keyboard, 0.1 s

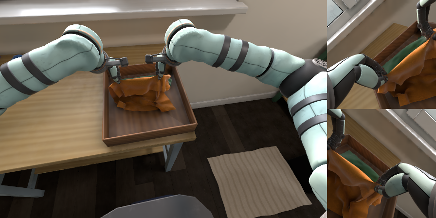R 3 379 387, -14 98 -13, -18 10 98, 1, tips 13 35 103, 18 47 104, 4 49 104. L -141 381 359, 17 98 -8, 17 -11 -98, 0, tips 13 -37 102, 18 -48 104, 4 -46 103. Base. Camera 492, 4 84 54, 100 -5 0

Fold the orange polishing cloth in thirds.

R> a1 f5 w6 x1 L> a2 f5 w6
